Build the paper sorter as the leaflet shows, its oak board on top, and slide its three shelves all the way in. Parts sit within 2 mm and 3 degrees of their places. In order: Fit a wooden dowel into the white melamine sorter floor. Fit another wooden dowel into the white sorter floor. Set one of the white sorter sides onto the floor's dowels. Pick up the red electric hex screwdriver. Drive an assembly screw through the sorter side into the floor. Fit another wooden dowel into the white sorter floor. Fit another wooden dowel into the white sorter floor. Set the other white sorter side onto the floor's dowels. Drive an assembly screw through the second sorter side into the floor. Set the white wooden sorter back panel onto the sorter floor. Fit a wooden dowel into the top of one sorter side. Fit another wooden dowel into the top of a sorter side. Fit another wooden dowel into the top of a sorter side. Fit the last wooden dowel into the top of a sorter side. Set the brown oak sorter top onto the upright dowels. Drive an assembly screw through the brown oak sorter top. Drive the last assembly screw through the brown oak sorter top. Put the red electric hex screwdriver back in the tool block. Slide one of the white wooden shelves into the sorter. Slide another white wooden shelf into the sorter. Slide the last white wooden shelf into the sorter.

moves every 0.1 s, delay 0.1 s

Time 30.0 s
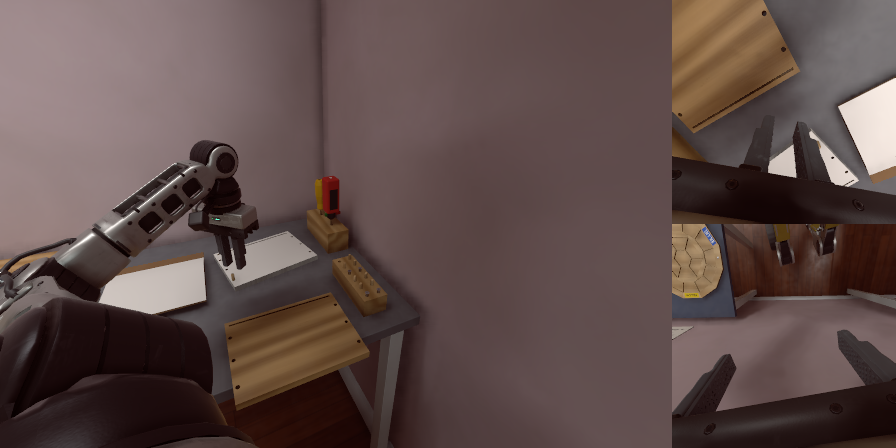C526 R580489233500600500441500581110e565469172 L450585373500600500406500534022e414559318 E553527

R500500501 B500500546
B500500554
B500500560
L499500500 B500500566
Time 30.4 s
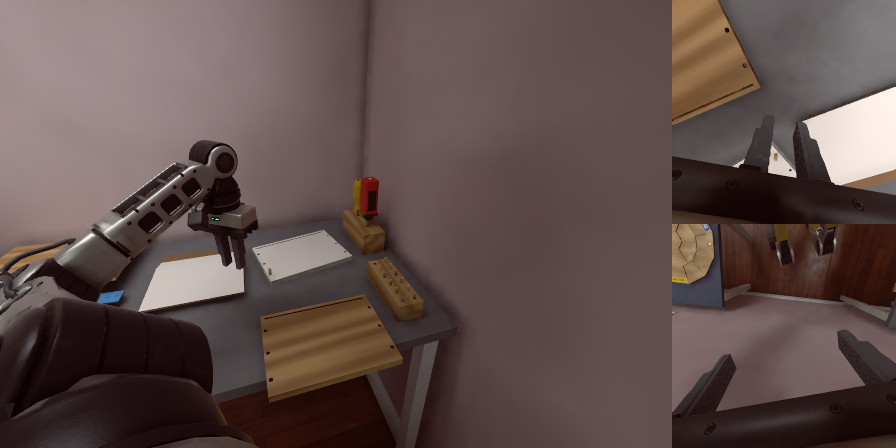C526 R580489233500600500441500581110e565469172 L450585373500600500406500534022e414559317 E553527

B500500571
B500500576
B500500579
L499501499 B500500581
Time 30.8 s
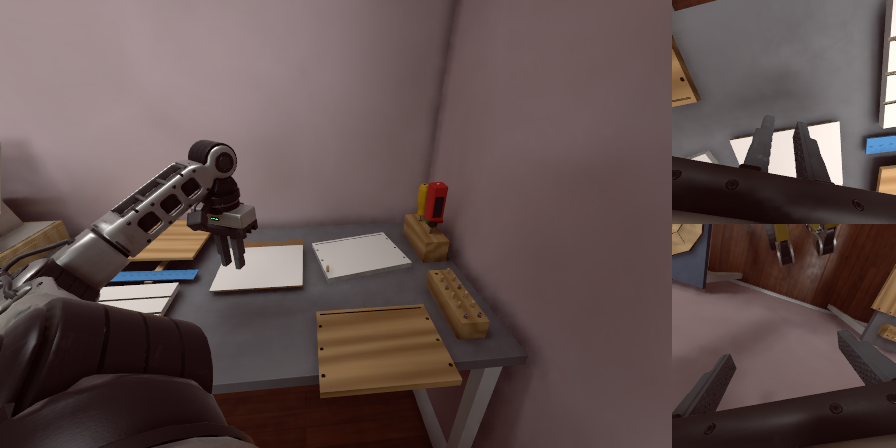C526 R580489233500600500441500581110e565469172 L450585373500600500406500534022e414559317 E553527

B500500581
L500500500 B500500582
B500500581
B500500580
